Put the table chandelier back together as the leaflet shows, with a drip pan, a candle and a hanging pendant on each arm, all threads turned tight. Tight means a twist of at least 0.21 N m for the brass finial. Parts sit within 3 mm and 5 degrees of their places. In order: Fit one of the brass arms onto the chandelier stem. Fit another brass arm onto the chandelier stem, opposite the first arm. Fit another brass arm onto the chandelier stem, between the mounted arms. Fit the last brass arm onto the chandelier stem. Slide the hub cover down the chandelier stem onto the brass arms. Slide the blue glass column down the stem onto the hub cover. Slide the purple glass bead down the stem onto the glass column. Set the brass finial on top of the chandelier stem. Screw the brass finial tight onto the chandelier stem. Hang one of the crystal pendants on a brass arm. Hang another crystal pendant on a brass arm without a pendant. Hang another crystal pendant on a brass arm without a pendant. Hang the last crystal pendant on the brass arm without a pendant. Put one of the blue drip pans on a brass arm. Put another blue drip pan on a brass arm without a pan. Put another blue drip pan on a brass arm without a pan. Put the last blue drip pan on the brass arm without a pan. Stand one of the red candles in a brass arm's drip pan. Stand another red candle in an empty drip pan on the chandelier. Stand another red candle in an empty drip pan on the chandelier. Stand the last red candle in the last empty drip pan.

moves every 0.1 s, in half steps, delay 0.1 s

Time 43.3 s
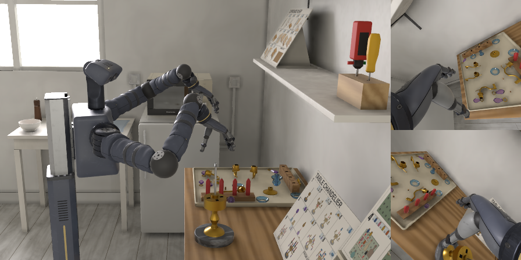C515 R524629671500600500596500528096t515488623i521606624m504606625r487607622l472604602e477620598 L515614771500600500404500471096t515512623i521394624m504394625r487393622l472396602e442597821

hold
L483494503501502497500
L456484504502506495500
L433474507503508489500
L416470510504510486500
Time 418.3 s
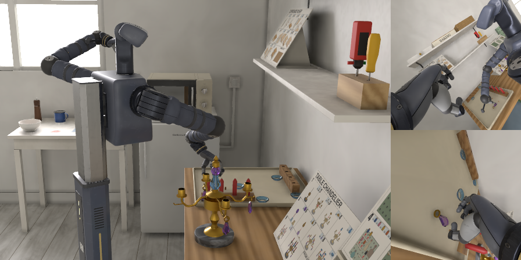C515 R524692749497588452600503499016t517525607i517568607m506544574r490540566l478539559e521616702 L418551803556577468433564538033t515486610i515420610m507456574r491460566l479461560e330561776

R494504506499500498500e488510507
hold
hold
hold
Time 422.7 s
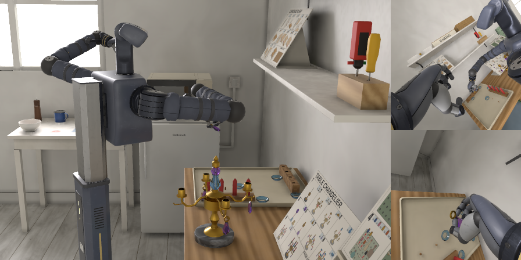C515 R526628768508600494559500581001t518534606i519556608m506544567r490541559l479540554e542591678 L418551803556577468433564538033t515486610i515420610m507456574r491460566l479461560e330561776

R509416520510468513500
R506436515506474510500
R505460509504484507500t500503499i500497499
R502482503502494503500t500502499i500498499m500500501
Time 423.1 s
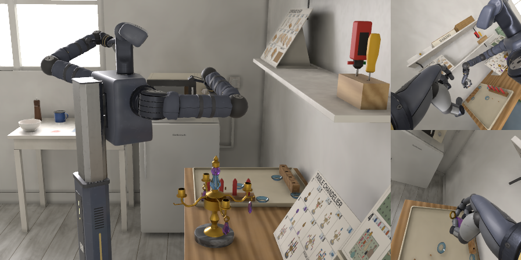C515 R527613772500600500542500591001t518534607i519556608m506544566r490541559l479540554e543586676 L418551803556577468433564538033t515486610i515420610m507456574r491460566l479461560e330561776

Rl500500501
Rr499500501
Rm500500501
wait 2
B500500497
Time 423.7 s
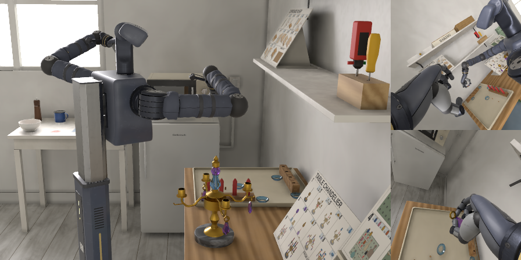C515 R527613772500600500541500591001t518534607i519556608m506544567r490541560l478540555e543586676 L418551803556577468433564538033t515486610i515420610m507456574r491460566l479461560e330561776

B500500492
B500500485
B500500479
B500500473
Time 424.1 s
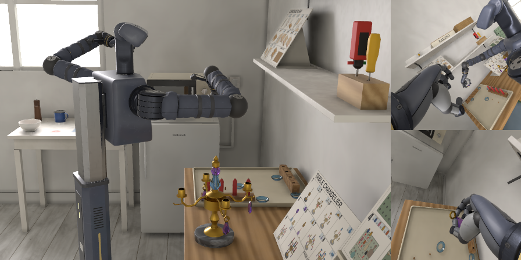C515 R529613768500600500544500590001t518534607i519556608m506544567r490541560l478540555e542586673 L422551803555577467435564540033t515486610i515420610m507456574r491460566l479461560e332561778

R502500499 B500500467
R501500497 L502500499 B500500462
R501500497 B500500457
B500500452
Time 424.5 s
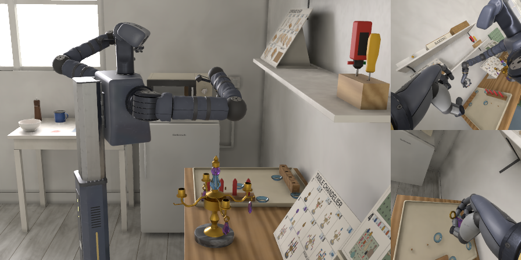C515 R537613756500600500553500585001t518534607i519556608m506544568r490541560l478540555e540586661 L433551803551577461439564547033t515486610i515420610m507456574r491460566l479461560e341561786

R502500499 B500500447
L502498499 B500500443
B500500438
B500500434
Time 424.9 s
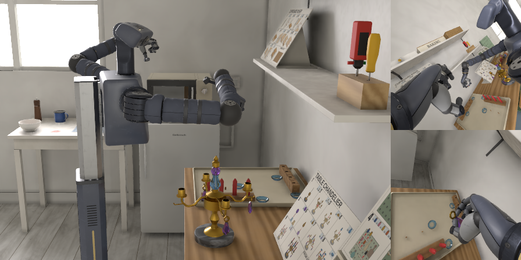C515 R546613736500600500567500574001t518534607i519556608m506544568r490541560l478540555e533586642 L452551799544577453448564556033t515486610i515420610m507456574r491460566l479461560e357561798

R501500497 L501500497 B500500431
B500500428
B500500425
B500500422
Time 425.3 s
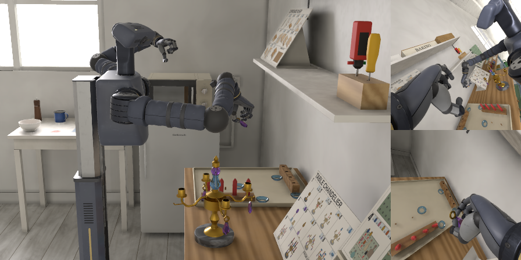C515 R552613707500600500581500558001t518534607i519556608m506544568r490541560l478540555e520586619 L474551789533577445461564566033t515486610i515420610m507456574r491460566l479461560e381561809

B500500420
B500500418
B500500417
B500500416
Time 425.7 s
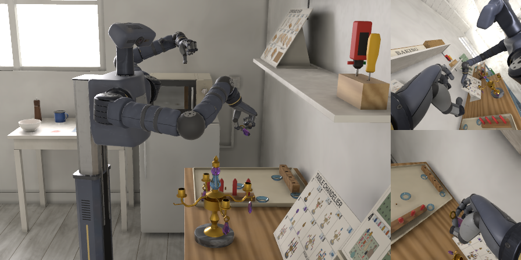C515 R551613670500600500594500533001t518534607i519556608m506544568r490541560l478540555e492586592 L498551770516577438481564574033t515486610i515420610m507456574r491460566l479461560e418561815

B500500416
B500500416
B500500416
B500500417
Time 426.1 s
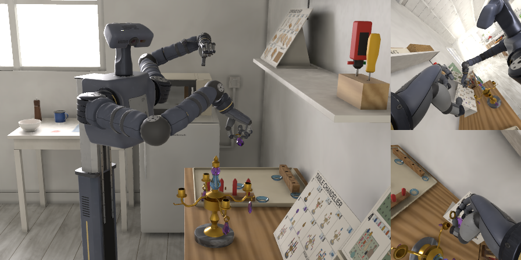C515 R542613641500600500599500511001t518534607i519556608m506544568r490541560l478540555e471586580 L514551751501577436498564577033t515486610i515420610m507456574r491460566l479461560e441561813

B500500418
B500500420
B500500422
B500500425
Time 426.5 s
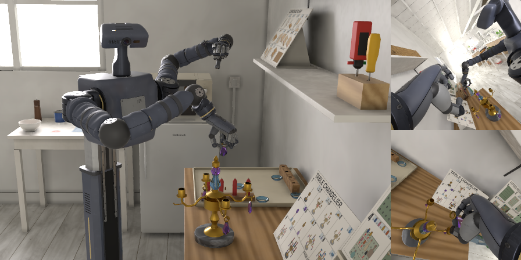C515 R523613609500600500599500483001t518534607i519556608m506544568r490541560l478540555e434586569 L526551722484577438520564574033t515486610i515420610m507456574r491460566l479461560e477561801

Ri500497498 B500500428
B500500432
B500500436
B500500439
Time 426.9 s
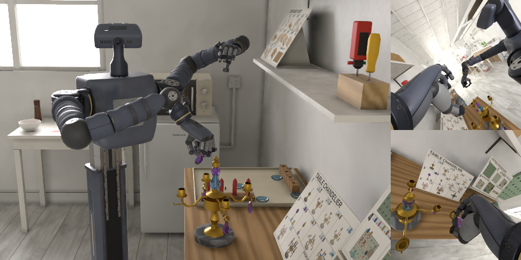C515 R505613591500600500594500465001t518534607i519556608m506544567r490541560l478540555e413586569 L529551702472577442533564569033t515486610i515420610m507456574r491460566l479461560e494561790

B500500443
B500500448
L499500503 B500500454
R501498502 B500500459
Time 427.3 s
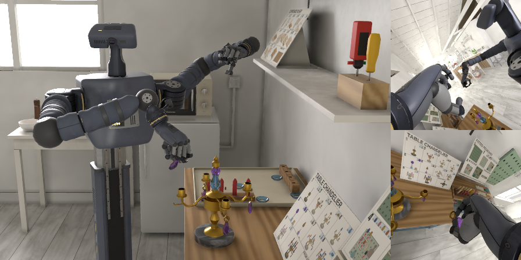C515 R487613578500600500586500450001t518534607i519556608m506544567r490541560l478540555e391586572 L529551683463577448545564562033t515486610i515420610m507456574r491460566l479461560e510561775

B500500464
B500500469
R501500502 B500500475
B500500481
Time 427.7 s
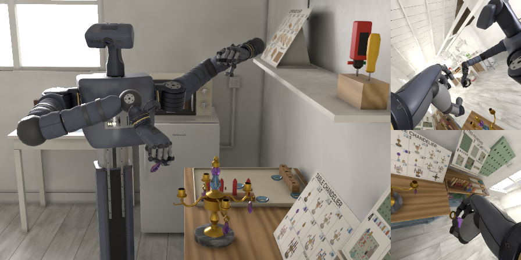C515 R474613572500600500581500441001t518534607i519556608m506544568r490541560l478540555e378586576 L528551672458577452551564557033t515486610i515420610m507456574r491460566l479461560e519561764

B500500487
R501500502 L501500502 B500500493
hold
L501500502
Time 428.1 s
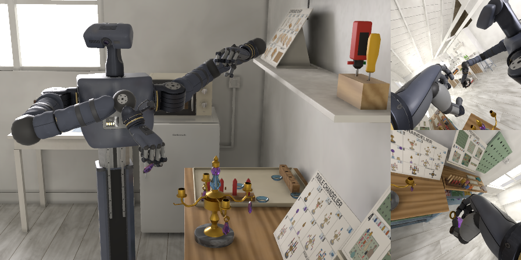C515 R470613570500600500579500438001t518534607i519556608m506544567r490541560l478540555e373586578 L527551668456577453553564556033t515486610i515420610m507456574r491460566l479461560e522561760

hold
hold
R502514512506506494500
R505534529513512490500
R507554546519518485500
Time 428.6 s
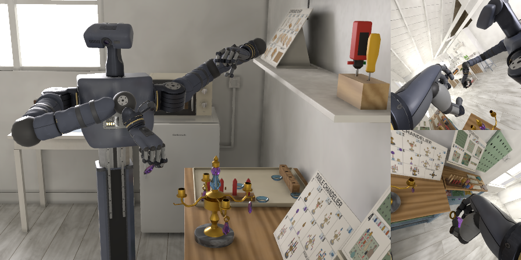C515 R471615572503600503577500436001t518534607i519556608m506544567r490541560l478540555e373587578 L527551668456577453553564556033t515486610i515420610m507456574r491460566l479461560e522561760

R512570562524524477500
R515584572528528473500
R515590576531530469500
R515592581529530466500
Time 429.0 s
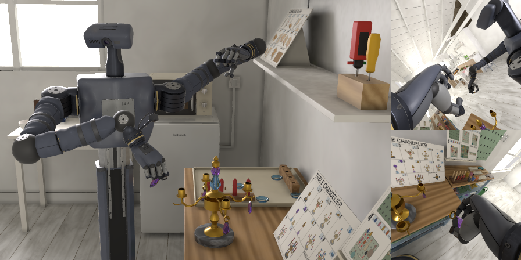C515 R474631587522595520563501423001t518534607i519556608m506544568r490541560l478540555e371603580 L527551668456577453553564556033t515486610i515420610m507456574r491460566l479461560e522561760

R513594582525530463500
R513594582524530464500e476618568
R512592580521530463500e477614582
R510586568517524468500
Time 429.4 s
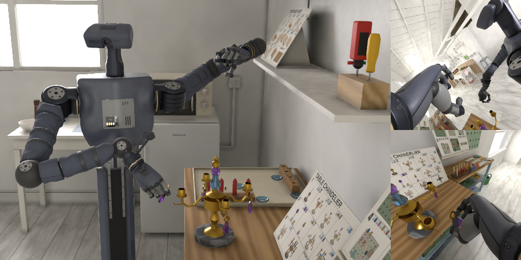C515 R479651605552580529545503411001t518534607i519556608m506544568r490541560l478540555e366628592 L527551668456577453553564556033t515486610i515420610m507456574r491460566l479461560e522561760

R508580551510518476500
R504564528505512488500
R501546511502504495500
R500522500
